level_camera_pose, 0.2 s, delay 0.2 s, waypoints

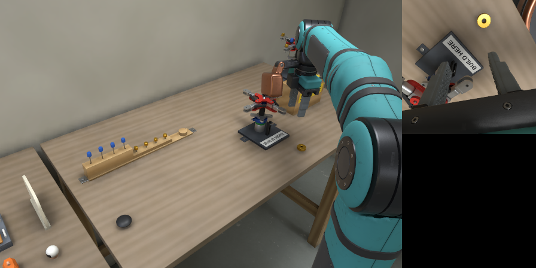R 306 508 846, -1 100 0, 23 0 -97, 52. Camera 1499, 1 59 81, 100 -2 0
R576627462499600500523500403052

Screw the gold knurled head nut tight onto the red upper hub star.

R585639455500600500540500408052
